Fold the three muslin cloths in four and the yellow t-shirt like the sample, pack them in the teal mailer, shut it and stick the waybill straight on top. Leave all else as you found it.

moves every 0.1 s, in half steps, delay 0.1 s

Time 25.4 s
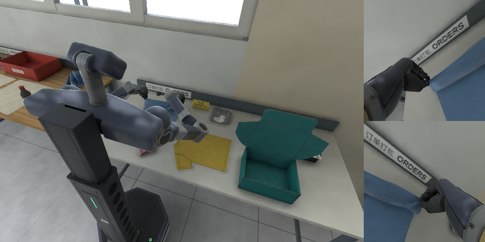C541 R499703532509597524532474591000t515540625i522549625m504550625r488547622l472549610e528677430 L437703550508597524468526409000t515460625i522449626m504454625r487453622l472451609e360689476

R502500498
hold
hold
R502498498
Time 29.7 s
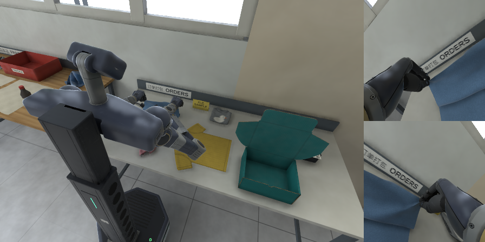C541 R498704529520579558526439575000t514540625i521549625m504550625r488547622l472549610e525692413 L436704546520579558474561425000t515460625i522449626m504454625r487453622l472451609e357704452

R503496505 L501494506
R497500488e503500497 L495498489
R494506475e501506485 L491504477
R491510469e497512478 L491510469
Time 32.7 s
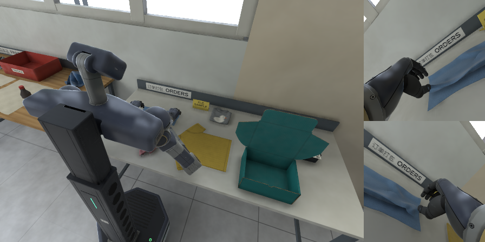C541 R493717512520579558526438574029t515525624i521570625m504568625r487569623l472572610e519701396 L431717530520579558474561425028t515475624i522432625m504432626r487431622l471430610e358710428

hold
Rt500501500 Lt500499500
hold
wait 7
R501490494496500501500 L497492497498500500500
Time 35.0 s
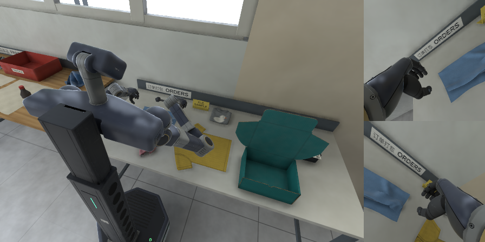C541 R501695504508597522532477592034t515522624i521572625m504571625r488572622l472573609e534684412 L422695530508597522468523408034t515478624i521429626m504428626r487428622l473427610e350695463

R513468495481500506500 L483468508481500506500
R511478495487500505500 L487476505487500505500
R507484496491500504500 L490484502493500504500
L494492499497500503500
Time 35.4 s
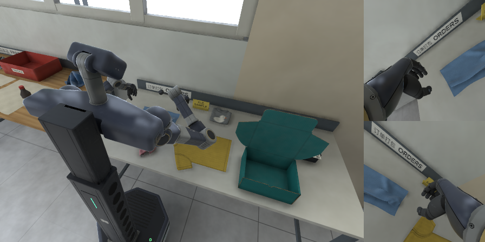C541 R504689503504599510533490594034t515522624i521572625m504571625r488572622l472573609e537676417 L419689531503599510467510406034t515478624i521429626m504428626r487428622l473427610e349686473

R502496498 L498496498498500500500
hold
L500500498
hold
hold
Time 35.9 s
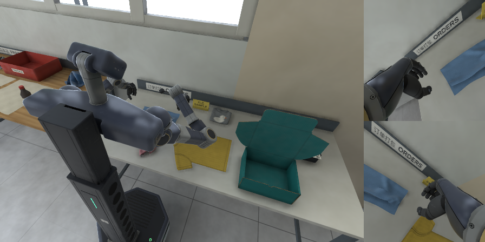C541 R504688503503600508533491594034t515522624i521572625m504571625r488572622l472573609e537675418 L418689531503600508467509406034t515478624i521429626m504428626r487428622l473427610e350685475

R497504505t500503500i500498500r500498500l500499500 L505504503t500497500i500502500m500501500r500502500l500501500
R495510513498500500500t501509498i500495499m500498499 L512510510t500492499i500505499m500503499
R495518524t500503500i500498500m500499500 L519518514498500500500t500497500i500503500m500502500
R492522530498500500500t500509498i500495499m500497500 L525524519496500501500t500501500i500501500
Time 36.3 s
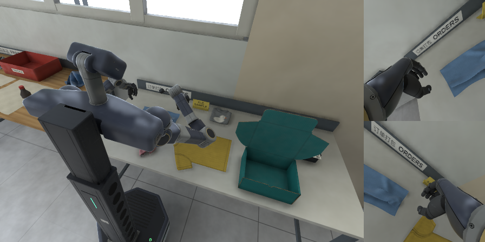C541 R504691506503600507533492594026t516528623i521568625m504570625r488570622l472572609e536675420 L421691533503600507467508406026t515473624i521432625m504430625r487430622l473428610e351685475

R491530535496500501500t499499500i500500501m500501500 L527530523i500498500
R490534537t500496501i500501501m500499501 L528534525498500502500t500502500i500499500
R490538537498500500500i500503500 L528538525497500503500
R491540535497500503500t500496501e486500521 L527538523496500501500
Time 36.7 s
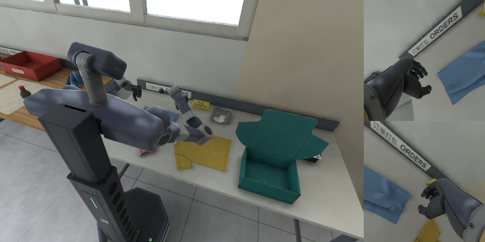C541 R502697514502600505533494594028t515527624i521568626m504570625r488570622l472572609e534676424 L426697538501600505467505406030t515476624i521431625m504430626r487430622l473428610e355685477

R492540530497500503500 L525540521
R494540528498500500500 L522540518498500500500
R493542526498500500500 L520542516496500501500
R495542524496500501500 L518544515496500501500e513500505
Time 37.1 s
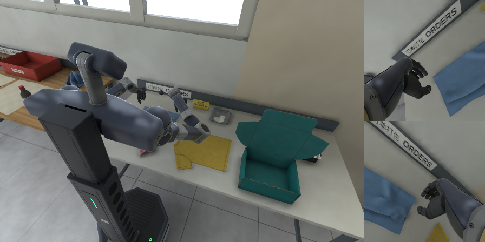C541 R500707521501600502533498594030t515525624i521570625m504569626r488570622l472572609e530676428 L432706543501600502467502406030t515476624i521431625m504430626r487430622l473428610e359686479

R496544521 L517544513
R496544519 L513544513500500500500
R497542513 L512542508
R498538509 L508536507500500500500
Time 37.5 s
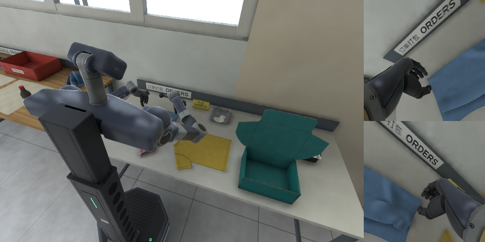C541 R500717526501600500533500594030t515525624i521570625m504569626r488570622l472572609e527679431 L435717546500600500467500406030t515476624i521431625m504430626r487430622l473428610e363687479

R499530506e495502503 L505528503
R498520502 L504522501
R500514500500500502500 L502516500
R500514498 L500510498
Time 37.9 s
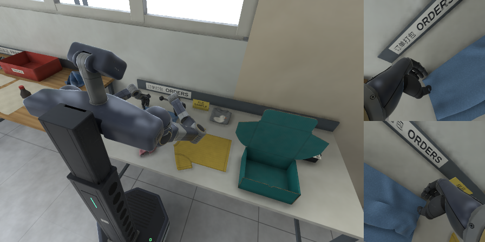C541 R499723527500600500533500595030t515525624i521570625m504569626r488570622l472572609e525680431 L437723547500600500467500406030t515476624i521431625m504430626r487430622l473428610e364689477

R500514498 L498510498
R500512498 L500510498
R500508498
hold
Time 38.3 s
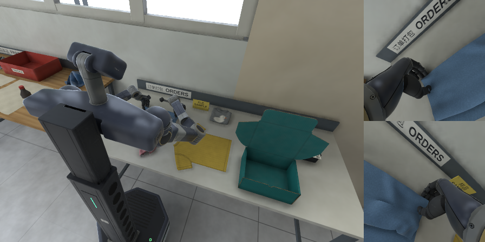C541 R499725527500600500533500595030t515525624i521570625m504569626r488570622l472572609e525681430 L436725547500600500467500406029t515475624i521431625m504430626r487430622l473428610e364689477

hold
Rt500504500i500497500m500495499r500495500l500495500 Lt500497501i500504500m500505500r500504500l500503500
Rm500494499 Li500505500r500505500l500504500
Rt500505500i500497500r500494500l501495500 Lt500496500i500505500m500506500r500505500l500505500
Rt500504500i500497500m500495500r500494500l501495500 Lt500494500i500505500m500506500r500505500l500505500
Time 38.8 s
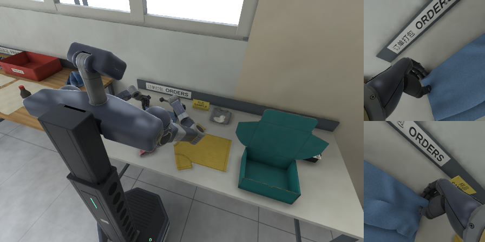C541 R499725527500600500533500595026t515526624i521568625m504566625r488566622l472569609e525681431 L436725547500600500467500406026t515475625i521434625m504434626r487433622l472430610e364689477

Rt500504500i500497500m500496500r500495500l500495500 Lt500494500i500505500m500506500r500505500l500506500
Rt500504500i500497500m500496500r500494500l500495500 Li500506500m500506500r500505500l500506500
Rt500505500i500496500m500495500r500494500l500495500 Lt501493500i500506500m500506500r500505500l500506500
Rt500505500r500494500l500495500 Lt501493500i500506500m500506500r500505500l500506500
